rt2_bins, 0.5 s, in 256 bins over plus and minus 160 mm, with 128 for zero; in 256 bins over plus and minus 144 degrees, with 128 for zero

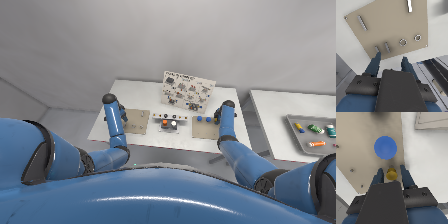R 566 -358 35, 0 0 -100, 100 0 0, 48. L 458 383 143, 0 0 -100, -50 -87 0, 59. Base. Head 6 59. Camera 98 7 894, 51 5 -86, 10 -99 0

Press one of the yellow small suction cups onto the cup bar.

0 129 128 128 128 128 128 255 128 128 128 128 128 128 95 128 128 128 128 128
